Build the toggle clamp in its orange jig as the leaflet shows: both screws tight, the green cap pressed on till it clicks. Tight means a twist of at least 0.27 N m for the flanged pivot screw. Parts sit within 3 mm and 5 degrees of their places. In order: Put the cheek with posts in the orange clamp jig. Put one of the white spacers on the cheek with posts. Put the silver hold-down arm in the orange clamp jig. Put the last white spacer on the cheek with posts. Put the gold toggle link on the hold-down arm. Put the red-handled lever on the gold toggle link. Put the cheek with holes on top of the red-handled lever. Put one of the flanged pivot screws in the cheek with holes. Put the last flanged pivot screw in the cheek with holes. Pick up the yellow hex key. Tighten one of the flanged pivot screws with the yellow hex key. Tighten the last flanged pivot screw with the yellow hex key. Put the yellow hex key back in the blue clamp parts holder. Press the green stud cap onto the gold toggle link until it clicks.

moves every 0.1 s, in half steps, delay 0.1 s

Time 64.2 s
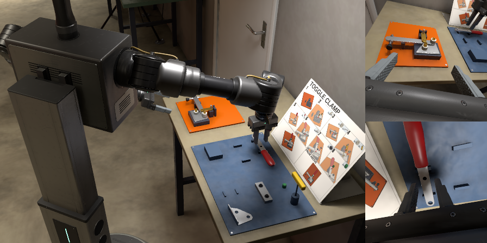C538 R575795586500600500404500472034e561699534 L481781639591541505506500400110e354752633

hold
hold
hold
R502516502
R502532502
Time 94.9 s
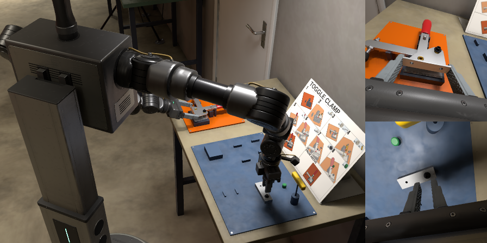C538 R571792518500600500515500401021e554674483 L509792638588541525527500404085e384754618

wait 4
R500498502
hold
hold
hold
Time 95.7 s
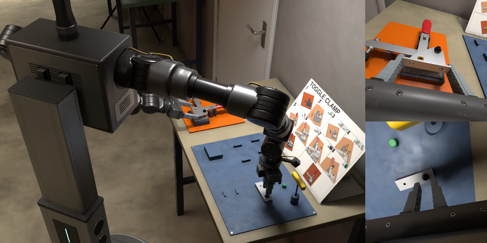C538 R571793517500600500516500401021e554674483 L509792638588541524527500404085e384754618

R500510502
R502522502500498500500
R502528502
R502528500
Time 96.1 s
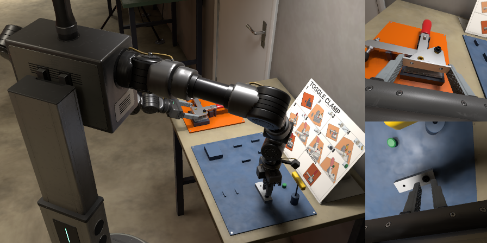C538 R571796517500600500517500401021e555675485 L509792638588541524527500404085e384754618

R500524500
R500520500
hold
hold
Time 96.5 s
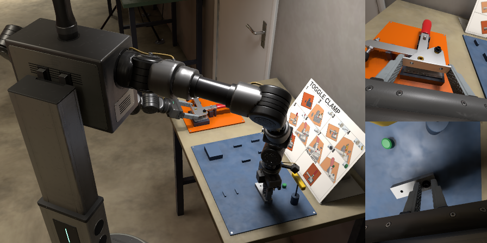C538 R571801518500600500517500401021e557677489 L509792638588541524527500404085e384754618

hold
R500500500500500500479
hold
hold
R498498500
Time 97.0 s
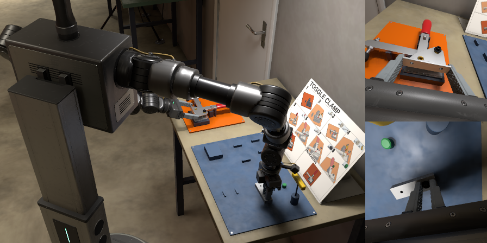C538 R571801517500600499516500401011e557677489 L509792638588541524527500404085e384754618

hold
hold
R500490502
R498476502
R491466515500498500500
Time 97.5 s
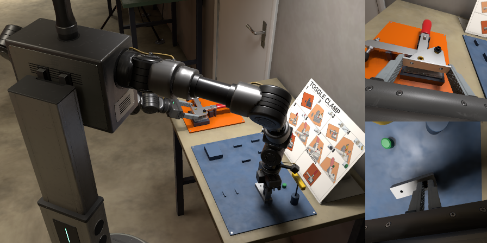C538 R571800517500600500517500401009e557677489 L509792638588541524527500404085e384754618

R481462537500494500500
R470464560500492500500
R460468581500490500500
R453474595500490500500
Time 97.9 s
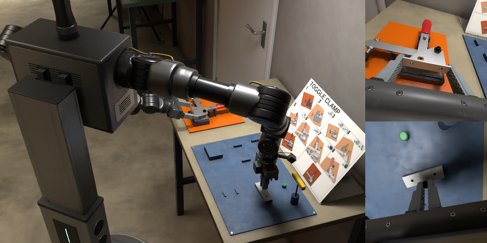C538 R568793524500600500520500402009e556675487 L509792638588541525527500404085e384754618

R451478603500490500500
R449480603500490500500
R449482603500490500500e526518586
R449484603500488500500e523516596
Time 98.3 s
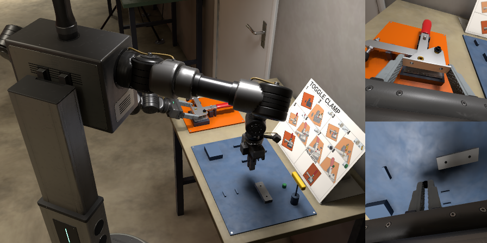C538 R558788545500600500527500404009e560679498 L509792638588541524527500404085e384754618

R451486603500488500500e521512600
R449488601500490502500
R448488605500490502500
R447490602498488500500
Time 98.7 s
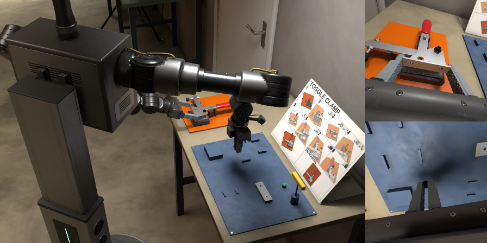C538 R547785566500600500535500406009e564681518 L509792638588541524527500404085e384754618

R446490604500488500500
R449492603500490500500
R449494603500490500500
R449494601500490500500e474502612
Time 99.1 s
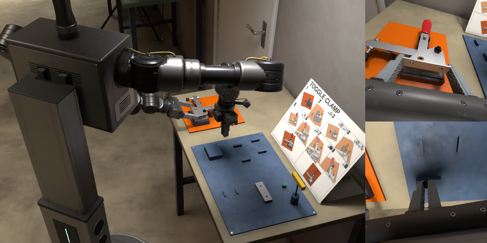C538 R536783588500600500542500409009e563684542 L509792638588541524527500404085e384754618

R449494601500490500500e468500608
R451496603502488500500e460502605
R449500603502488500500
R449502601500490498500
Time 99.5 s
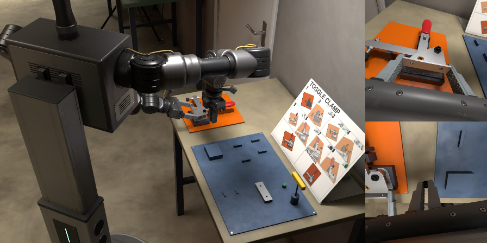C538 R525782610500600500549500413009e556685566 L509792638588541524527500404085e384754618

R449504603500490500500
R451506599500490500500
R456512587502490500500
R465516570502492498500
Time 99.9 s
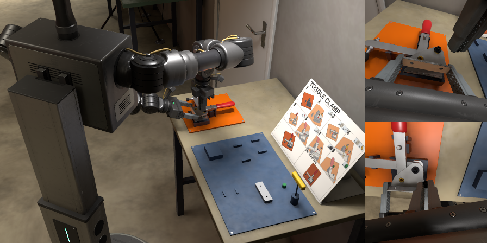C538 R515783631500600499556499417009e544687586 L509792638588541524527500404085e384754618

R479520547502494498500
R488516523
R495508508
R500502502500500500500
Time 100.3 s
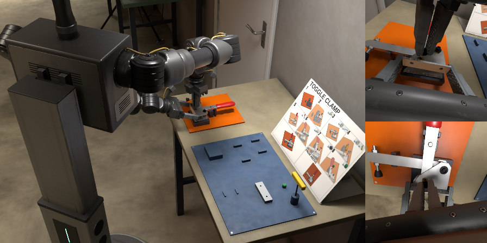C538 R509787641500600500559500420009e536690595 L509792638588541524526500404085e384754618

hold
hold
R500502500
R500506500
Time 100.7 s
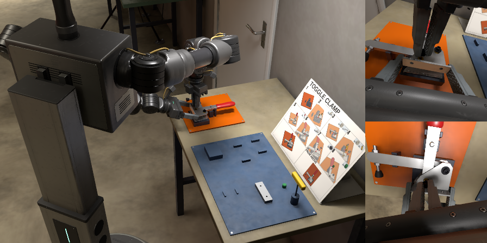C538 R509787642500600500559500420009e535690595 L509792638588541524527500404085e384754618

R500508498
R500508500
R500508500
R500508500
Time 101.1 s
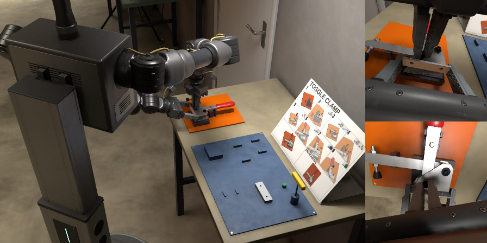C538 R509789642500600500559500420009e535691595 L509792638588541524527500404085e384754618

hold
R500502500500506502500
R500500500500534500500
R500500500500566500500
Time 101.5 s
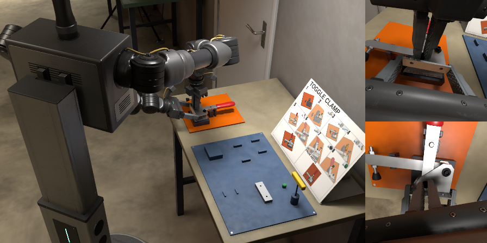C538 R509790642499600500556500417009e535692595 L509792638588541524526500404085e384754618

R500500500500582500500
R500500500500580500500e500510496
R500500500500552500500
hold
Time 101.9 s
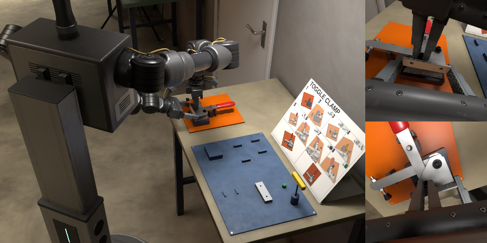C538 R509790642500600500505500400009e535695594 L509792638588541524526500404085e384754618

hold
hold
R500500500500500500514
R500500500500500500508
hold
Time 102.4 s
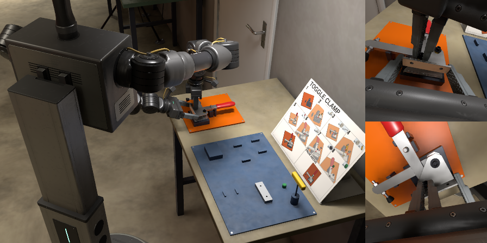C538 R509790642499600500501500400012e535695593 L509792638588541524526500404085e384754618

hold
hold
hold
hold
